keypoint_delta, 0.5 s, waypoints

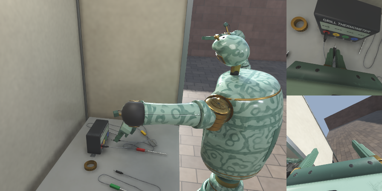R 416 246 1516, -99 7 9, 10 16 98, 110. L -113 673 965, -53 85 7, 14 0 99, 9. Base. Camera 735, 1 41 91, 100 -3 0

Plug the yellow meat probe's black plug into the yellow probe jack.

R499501501501500501501500501 L476516500497500491500500509 B500500500
